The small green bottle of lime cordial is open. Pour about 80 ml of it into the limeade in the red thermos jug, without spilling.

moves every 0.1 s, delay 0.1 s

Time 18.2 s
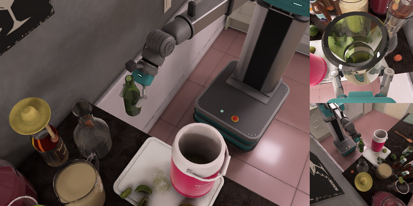C555 R485681373454562436418498558052e524651423

R524502481509494509500
R516502488512495512500
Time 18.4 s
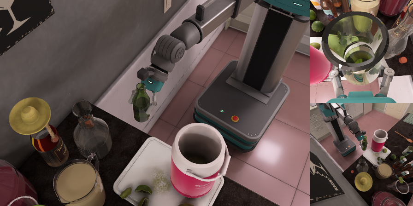C555 R490681369452563438416489554052e530651418

R511501492512497513500
R509499493512498513500
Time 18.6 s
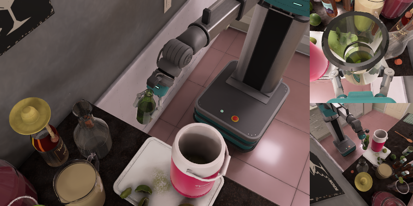C555 R493682367448564443417476550052e534651414

R509497493512498514500
R509496492512498514500
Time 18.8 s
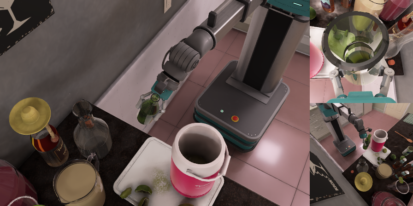C555 R495681365442563448419463545052e538651411

R510495492512498514500
R510494492512499514500
